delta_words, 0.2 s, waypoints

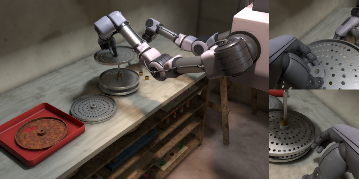R 4 780 1563, -1 95 -32, -100 -2 -1, 60, tips 14 9 124, 24 84 125, 5 84 125, -11 40 66, -27 38 59. L -104 645 1405, 27 95 11, 32 2 -95, 22, tips 15 -26 124, 22 -64 126, 5 -62 125, -12 -43 56, -28 -40 51. Base. Camera 866, 0 52 85, 100 1 0

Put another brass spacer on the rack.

R right 25 down 42 away 17 tipaway 0 open 1t500499500i500500500m500501500r500501500l500499500 L right 15 down 16 away 29 ccw 1 close 14t504473491i499518494m500509496r500500500l500501501 B500500500
